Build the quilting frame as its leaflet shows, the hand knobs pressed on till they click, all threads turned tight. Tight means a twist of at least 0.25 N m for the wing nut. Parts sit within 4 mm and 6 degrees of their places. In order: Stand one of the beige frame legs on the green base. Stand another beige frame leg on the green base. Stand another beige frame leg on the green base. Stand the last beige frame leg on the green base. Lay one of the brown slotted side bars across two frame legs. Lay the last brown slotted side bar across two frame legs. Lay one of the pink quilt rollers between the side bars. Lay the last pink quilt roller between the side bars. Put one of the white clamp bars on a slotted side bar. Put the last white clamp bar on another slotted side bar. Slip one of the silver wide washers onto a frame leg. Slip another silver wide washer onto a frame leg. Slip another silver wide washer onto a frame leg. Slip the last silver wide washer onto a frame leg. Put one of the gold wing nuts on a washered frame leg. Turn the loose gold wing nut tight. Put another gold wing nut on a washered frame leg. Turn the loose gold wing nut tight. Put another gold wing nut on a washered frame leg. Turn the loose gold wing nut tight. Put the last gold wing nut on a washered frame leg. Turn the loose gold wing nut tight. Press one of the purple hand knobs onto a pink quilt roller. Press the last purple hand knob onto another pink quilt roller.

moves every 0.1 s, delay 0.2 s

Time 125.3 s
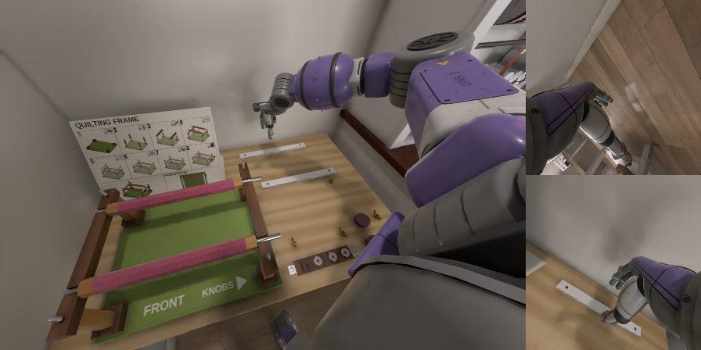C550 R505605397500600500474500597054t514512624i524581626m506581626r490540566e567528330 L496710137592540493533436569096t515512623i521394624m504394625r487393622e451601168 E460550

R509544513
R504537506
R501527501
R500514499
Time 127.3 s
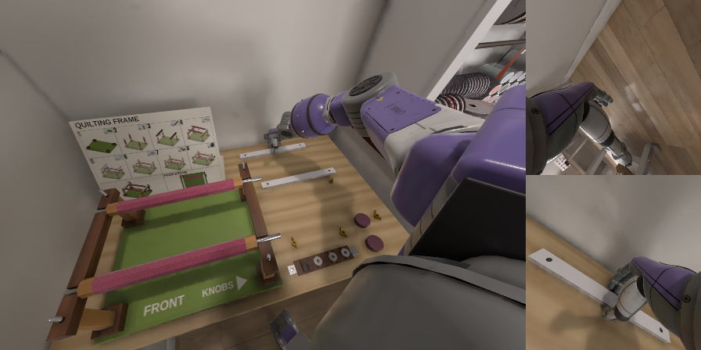C550 R511637405500600500474500597034t515520625i524570626m506569626r490540566e554545332 L496710137592540493533436569096t515512623i521394624m504394625r487393622e451601168 E460550

R500500500t500505500i500493500m500494500
Rt501505499i499497499m500497499
Rt501513497i498494498m500495497r500500498
Rt502521494i498491496m500492495r500500497
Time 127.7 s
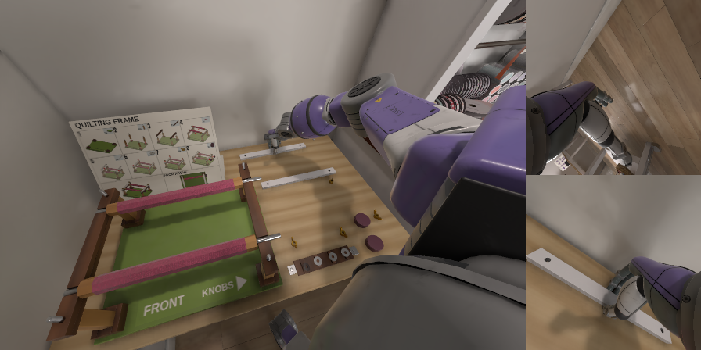C550 R511637405500600500474500597025t515523625i525563626m506563626r490540566e554545332 L496710137592540493533436569096t515512623i521394624m504394625r487393622e451601168 E460550

Rt502522494i498490497m499491496r500500497
Rt502522494i499488496m499489496r500500497
Rr500500497
Rr500500497
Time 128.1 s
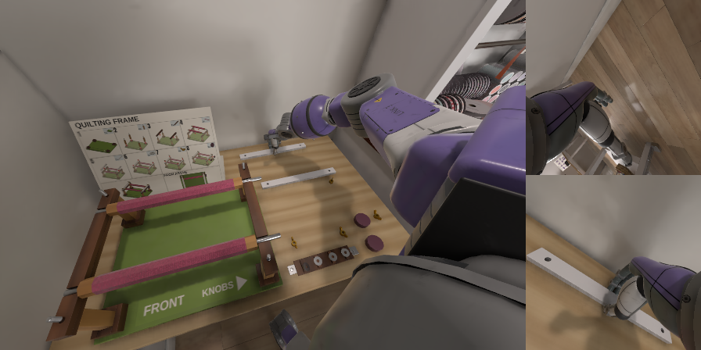C550 R511637405500600500474500597023t515525624i523563626m506563625r490540563e554545332 L496710137592540493533436569096t515512623i521394624m504394625r487393622e451601168 E460550

Rr500500497
R500498500
R500487500r500501497
R499473498
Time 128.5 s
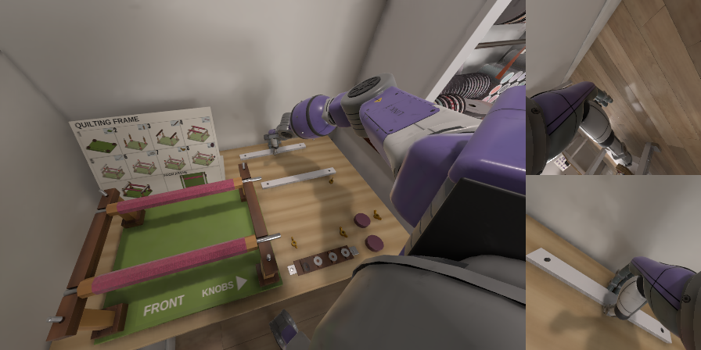C550 R511637405500600500474500597023t515525625i525562626m506563626r490540559e553545332 L496710137592540493533436569096t515512623i521394624m504394625r487393622e451601168 E460550

R496461493500497500500
R491457486500493500500r500501499
R486460477499489500500e524476495
R481466469499485500500e522480494
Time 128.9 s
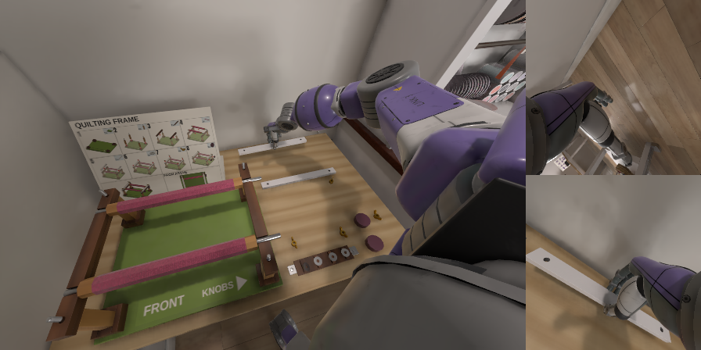C550 R510625403500600501471499596023t515525625i525562626m506563626r490541557e559540332 L496710137592540493533436569096t515512623i521394624m504394625r487393622e451601168 E460550

R477470464499483500500e520484493
R476472463500482500500e516488494
R476473463500482500500
R477474462499481500500
